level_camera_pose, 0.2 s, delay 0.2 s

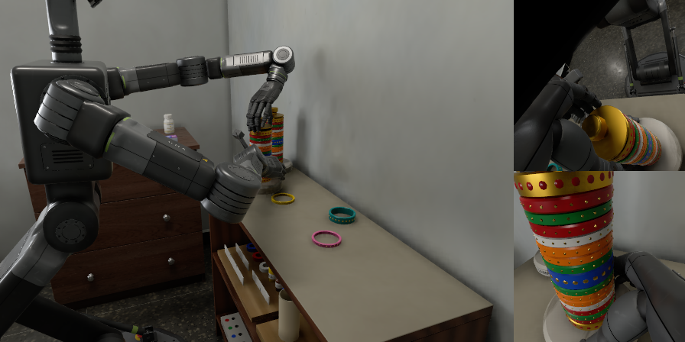R 11 429 1161, -26 71 65, 86 -15 50, 96, tips 17 -10 123, 21 105 124, 4 105 125, -13 104 121, -28 102 104. L 10 261 1177, -1 100 0, 61 1 79, 79, tips 15 0 125, 21 -94 125, 4 -94 125, -12 -94 122, -28 -95 107. Base. Camera 475, 0 34 94, 100 1 0
R503607540474571565586485550096t500500500i500500500m500500500r500500500l500500500 L502565544499600500561501579079t500500500i500500500m500500500r500500500l500500500 B500500500

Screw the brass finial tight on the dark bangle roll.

R503608540475572565586485549096t494504501r499498501l500501499 L503565544500600500529500596080i500499500
